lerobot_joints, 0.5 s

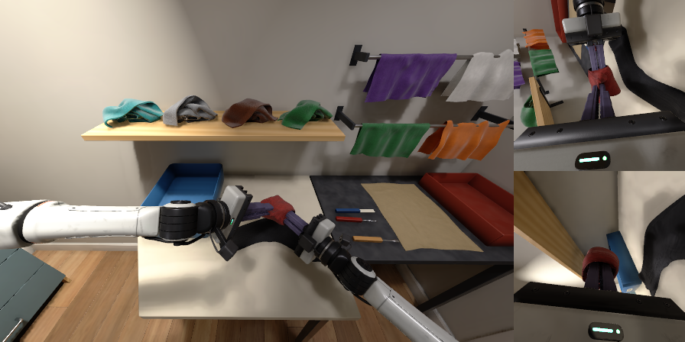R joints 4 36 -35 109 152 0 173, 522 -67 142, 77 63 0, -26 32 -91, 4. L joints 79 41 -99 122 -154 37 -30, 486 -31 179, 53 -66 -52, -33 41 -85, 5. Torso joints 394. Base. Head 0 38. Camera 157 0 577, 79 0 -61, 0 -100 0
{"right_j1.pos": 3.8, "right_j2.pos": 35.6, "right_j3.pos": -35.2, "right_j4.pos": 109.0, "right_j5.pos": 151.8, "right_j6.pos": 0.0, "right_j7.pos": 173.3, "right_grip.pos": 3, "left_j1.pos": 78.9, "left_j2.pos": 41.2, "left_j3.pos": -99.0, "left_j4.pos": 121.7, "left_j5.pos": -153.9, "left_j6.pos": 36.5, "left_j7.pos": -30.5, "left_grip.pos": 4, "t1.pos": 394.4, "forward.pos": 0.0, "left.pos": 0.0, "turn_left.pos": 0.0, "pan.pos": -0.1, "tilt.pos": 37.8}

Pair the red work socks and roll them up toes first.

{"right_j1.pos": 3.8, "right_j2.pos": 35.7, "right_j3.pos": -34.7, "right_j4.pos": 108.8, "right_j5.pos": 152.1, "right_j6.pos": -0.1, "right_j7.pos": 173.6, "right_grip.pos": 3, "left_j1.pos": 86.7, "left_j2.pos": 46.7, "left_j3.pos": -100.9, "left_j4.pos": 128.0, "left_j5.pos": -142.7, "left_j6.pos": 38.9, "left_j7.pos": -34.6, "left_grip.pos": 17, "t1.pos": 394.5, "forward.pos": 0.0, "left.pos": 0.0, "turn_left.pos": 0.0, "pan.pos": -0.1, "tilt.pos": 37.8}
